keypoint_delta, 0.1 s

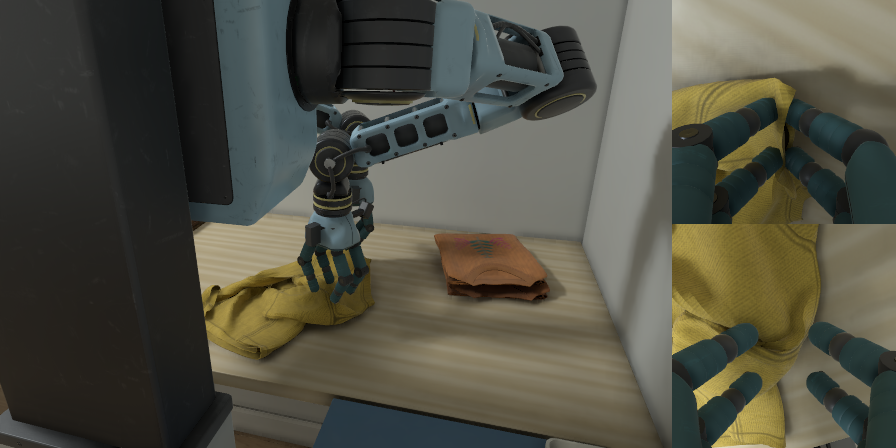R -13 398 708, -2 100 2, 73 3 -69, 30, tips 18 -23 131, 19 23 131, -19 23 131, -19 -23 131. L 20 402 901, -5 100 -1, 99 5 12, 0, tips 18 5 132, 19 -10 132, -19 -8 132, -19 7 132. Base. Camera 465, -1 38 93, 100 2 0

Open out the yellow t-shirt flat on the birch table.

R502500500497501503503501497t500500500i500500500m500500500r500500500 L500500500t500468477i500544464m500542463r500458462 B500500500
